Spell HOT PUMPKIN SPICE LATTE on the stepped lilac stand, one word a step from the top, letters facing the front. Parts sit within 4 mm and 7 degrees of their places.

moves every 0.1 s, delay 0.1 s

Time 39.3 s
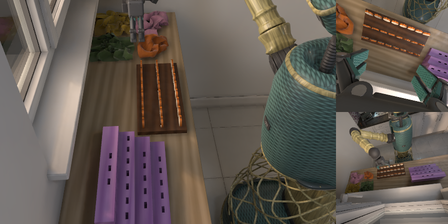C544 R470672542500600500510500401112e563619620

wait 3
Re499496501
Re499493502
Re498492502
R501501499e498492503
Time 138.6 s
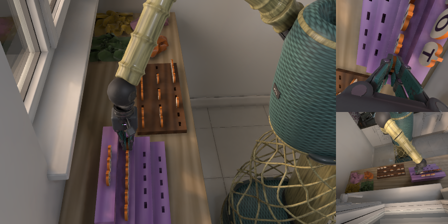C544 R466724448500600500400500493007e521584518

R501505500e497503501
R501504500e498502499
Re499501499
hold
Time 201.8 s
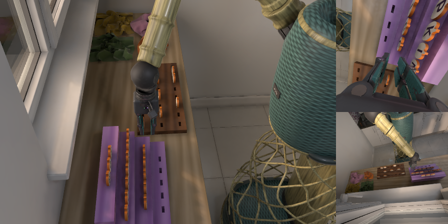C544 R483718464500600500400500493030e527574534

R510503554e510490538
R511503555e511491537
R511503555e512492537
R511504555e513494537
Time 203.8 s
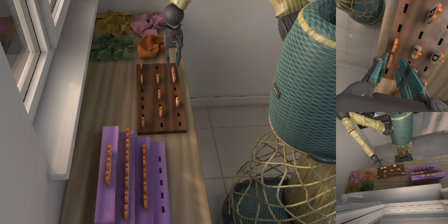C544 R506729578500600499400500492030e566574617

R500507504
hold
hold
R500500500
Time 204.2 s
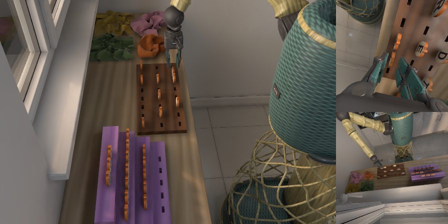C544 R506732580500600500400500492030e565575617

hold
hold
R500508500
R500516501
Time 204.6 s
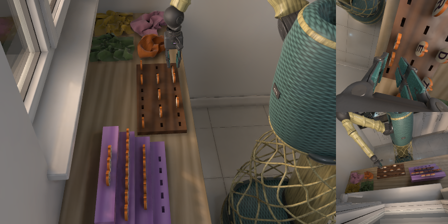C544 R506732580500600500400500492030e565575617

R500521501e483510498
R500521500
R500516500
R500509499
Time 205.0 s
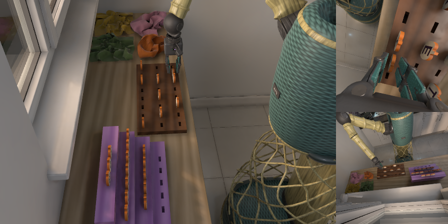C544 R506741581501600500400501492030e557579615

R501503499
hold
hold
R500500500500500500470
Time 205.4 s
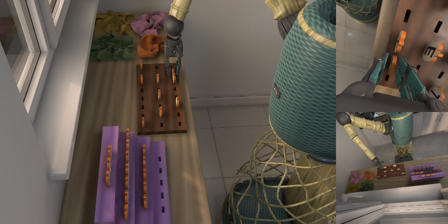C544 R507743581500600500400500492030e555580614

hold
R500499499
R500499499
hold
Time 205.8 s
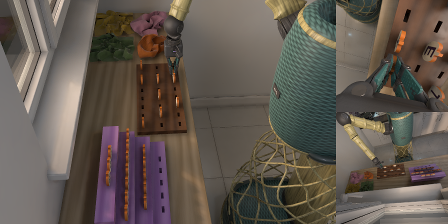C544 R506743581500600500400500492007e555580614

hold
R500498500
R500492500
R500483499e516494507
R501470496e527488509
